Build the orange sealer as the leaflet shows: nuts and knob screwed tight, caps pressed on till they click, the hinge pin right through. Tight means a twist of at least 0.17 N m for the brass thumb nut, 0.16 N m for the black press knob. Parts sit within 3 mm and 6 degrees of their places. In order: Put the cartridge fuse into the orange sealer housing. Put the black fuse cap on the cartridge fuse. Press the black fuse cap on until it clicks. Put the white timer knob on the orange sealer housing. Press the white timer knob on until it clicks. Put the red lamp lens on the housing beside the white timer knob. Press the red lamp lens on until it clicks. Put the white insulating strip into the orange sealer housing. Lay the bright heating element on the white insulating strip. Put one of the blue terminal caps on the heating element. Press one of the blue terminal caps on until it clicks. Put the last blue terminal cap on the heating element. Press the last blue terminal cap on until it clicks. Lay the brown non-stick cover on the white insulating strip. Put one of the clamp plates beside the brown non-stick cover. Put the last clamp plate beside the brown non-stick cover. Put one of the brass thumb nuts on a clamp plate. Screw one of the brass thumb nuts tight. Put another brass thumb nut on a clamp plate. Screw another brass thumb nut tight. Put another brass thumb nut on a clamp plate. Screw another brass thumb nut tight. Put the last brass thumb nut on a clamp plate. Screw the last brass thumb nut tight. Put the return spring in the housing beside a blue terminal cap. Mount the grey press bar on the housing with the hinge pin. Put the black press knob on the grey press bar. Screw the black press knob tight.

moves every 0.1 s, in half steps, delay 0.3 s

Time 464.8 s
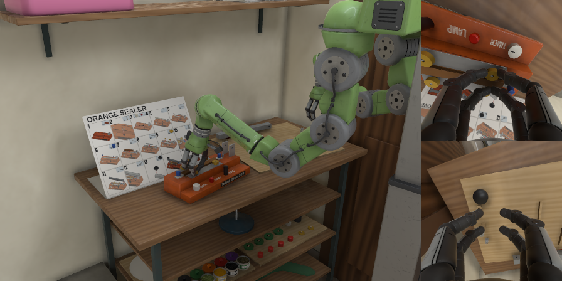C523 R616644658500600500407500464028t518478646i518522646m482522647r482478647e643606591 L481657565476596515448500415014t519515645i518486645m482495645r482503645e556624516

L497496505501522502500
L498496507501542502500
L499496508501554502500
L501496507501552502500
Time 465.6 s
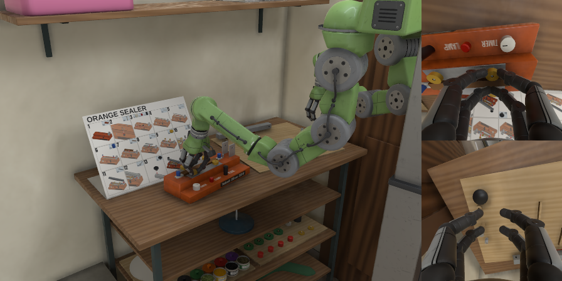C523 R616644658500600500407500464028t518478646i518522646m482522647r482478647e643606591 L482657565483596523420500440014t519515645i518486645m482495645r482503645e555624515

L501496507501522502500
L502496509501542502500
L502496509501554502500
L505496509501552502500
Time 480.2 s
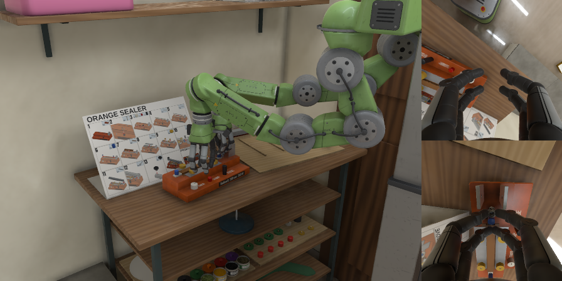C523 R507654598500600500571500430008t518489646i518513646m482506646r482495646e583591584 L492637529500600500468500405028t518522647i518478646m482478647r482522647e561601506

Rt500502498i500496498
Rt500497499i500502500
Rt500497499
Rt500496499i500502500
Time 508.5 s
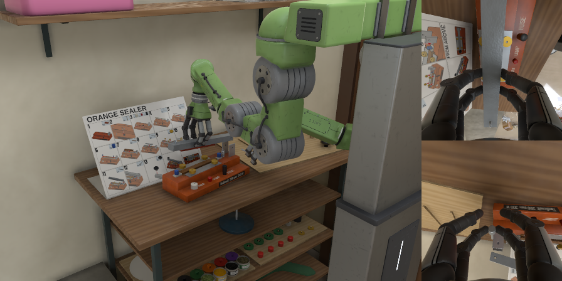C523 R541655585476586545426514434028t518478647i518522647m482513648r482487648e628617534 L485637580490599490568500427023t518519646i518480645m482480646r482519646e524594519

L499498498
hold
L500498497500500500500
hold
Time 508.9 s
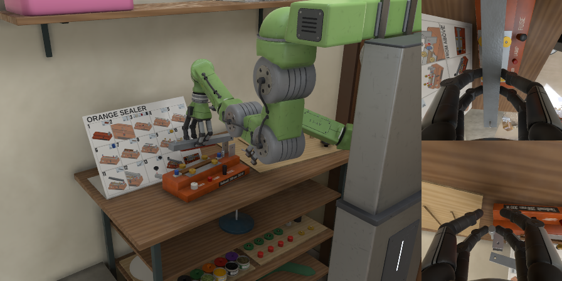C523 R541655585476586545426514434028t518478647i518522647m482513648r482487648e628617534 L485637580490599490568500427023t518519646i518480645m482480646r482519646e524594519

R502498499
hold
hold
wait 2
R489498493501496502500 L503498490
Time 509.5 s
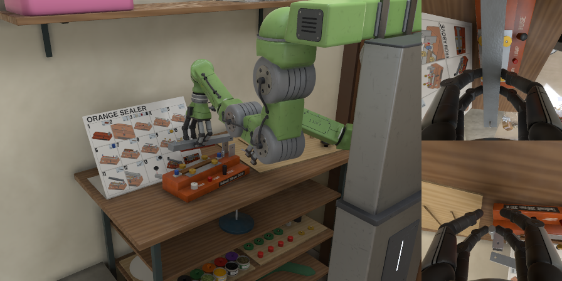C523 R541655585476586545426514434028t518478647i518522647m482513648r482487648e628617534 L485638580490599490568500427023t518519646i518480645m482480646r482519646e524594519

R480500488501494502500 L505498483
R484500487500496500500 L503498485
L502498493500498500500
hold
hold
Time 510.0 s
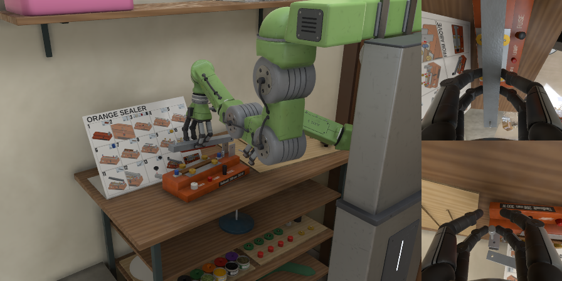C523 R538655584475586545428514432028t518478647i518522647m482513648r482487648e627617535 L485638578490599490568500427023t518519646i518480645m482480646r482519646e524595517

L502496499
hold
hold
hold
hold
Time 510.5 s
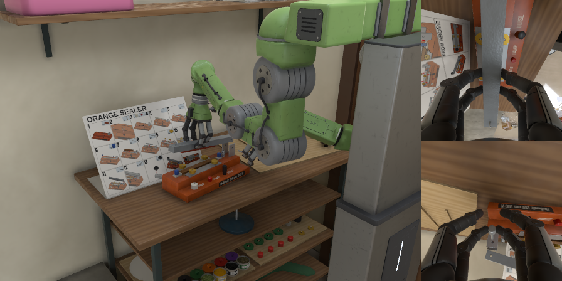C523 R538655583475586545428514432028t518478647i518522647m482513648r482487648e626617535 L485638578490599490569500427023t518519646i518480645m482480646r482519646e524595517

R498498501 L502500499
R497498505 L502502499
R497498505 L500502497502502499500t500467482i500547467
R497498505 L500502497
R495498504500498500500 L500502497
R495496504 L502504499
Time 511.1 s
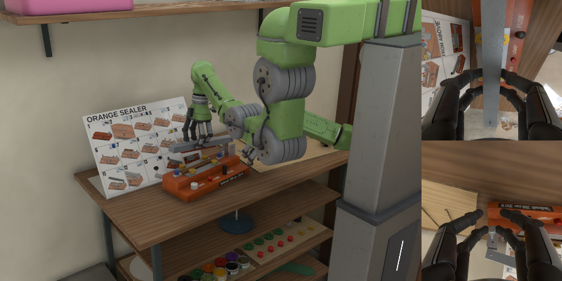C523 R537655584475586545428514432028t518478647i518522647m482513648r482487648e625618535 L485638578490599490569500427023t518519646i518480645m482480646r482519646e524595517

R495496504 L502504499
R495496504 L503504498
R497498505 L503506498
R497498505 L502506499
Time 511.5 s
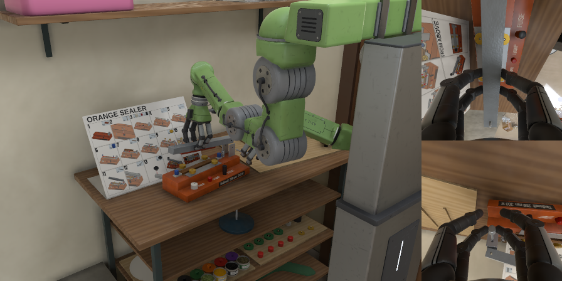C523 R536655585475586544428514432028t518478647i518522647m482513648r482487648e624618536 L485639578490599490568500427023t518519646i518480645m482480646r482519646e524596516

L502502499
hold
hold
hold
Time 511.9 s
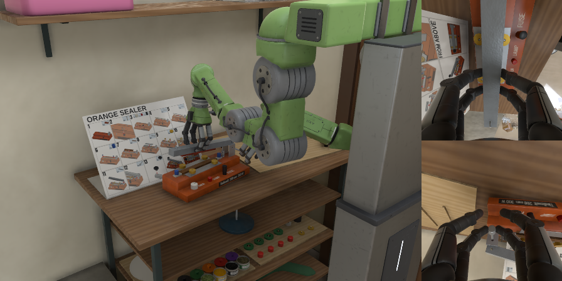C523 R535654587474586544428514432028t518478647i518522647m482513648r482487648e622618536 L485641578490599490568500427023t518519646i518480645m482480646r482519646e524598516

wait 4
R498498501 L502504499
R497498502 L502510499
R497498502 L502512499
R500498500 L502510499
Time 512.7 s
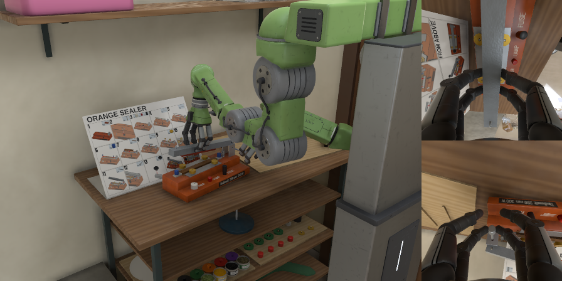C523 R535654587474586544428514432028t518478647i518522647m482513648r482487648e622618536 L485641578490599490568500427023t518519646i518480645m482480646r482519646e524598516

L503510498
L502508499
L502504499
L500502497
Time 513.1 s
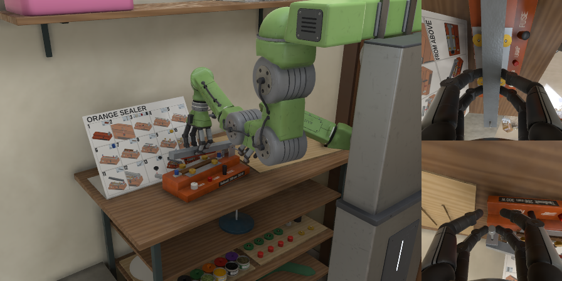C523 R534654587474586544428514432028t518478647i518522647m482513648r482487648e621618536 L485645578490599490568499427023t518519646i518480645m482480646r482519646e524599516

hold
hold
hold
hold
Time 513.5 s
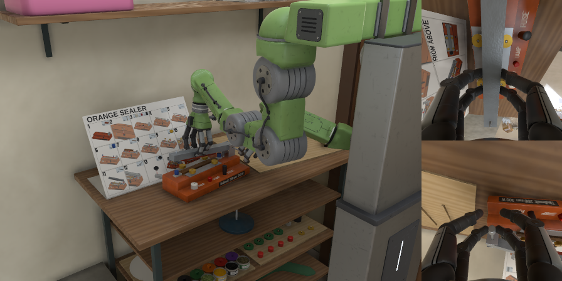C523 R534654587474586544428514432028t518478647i518522647m482513648r482487648e621618536 L485646578490599490568500427023t518519646i518480645m482480646r482519646e524601516

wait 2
R498500501 L502498499
R497502502
R497500502 L502498499
R497500502
R498498504
R498498504
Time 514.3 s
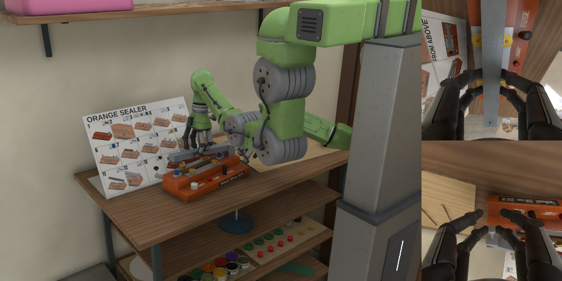C523 R533654588474586544428514432028t518478647i518522647m482513648r482487648e621618537 L485646578490599490568500427023t518519646i518480645m482480646r482519646e524601516

R498498501
R498500501
R497498502
R497498502
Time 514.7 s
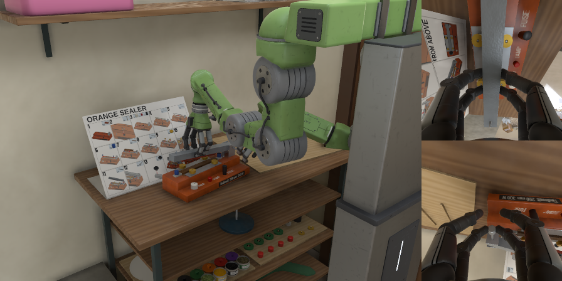C523 R533654589474586544428514432028t518478647i518522647m482513648r482487648e620618537 L485646578490599490568500427023t518519646i518480645m482480646r482519646e524601516

R498498501
R498498501 Li500547466
R498498501
R497498502
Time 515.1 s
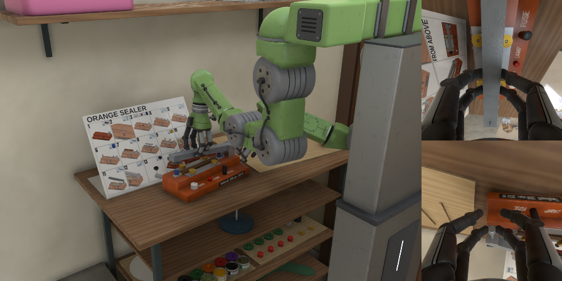C523 R532654590474586544428514432028t518478647i518522647m482513648r482487648e619618537 L485646578490599490568500427023t518519646i518480645m482480646r482519646e524601516

R497500502
R497500502
R498498504
R497496505
